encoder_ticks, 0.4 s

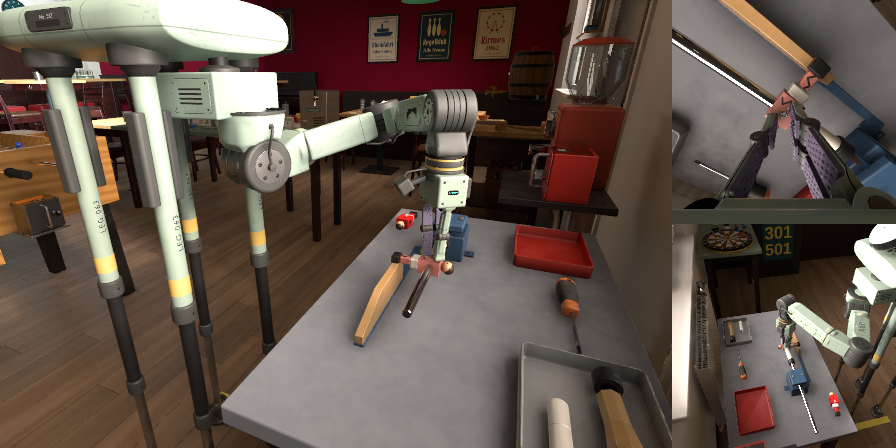R joints -66 98 76 125 75 97 84, 603 17 877, 0 0 -100, -57 82 0, 16. Torso joints 593. Base. Camera 700 -639 1177, -39 85 -36, 91 41 -1
1293,3163,2907,3474,2903,3152,3006,16,593,0,0,2048

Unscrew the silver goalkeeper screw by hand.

1309,3140,2898,3474,2915,3173,3633,16,593,0,0,2048
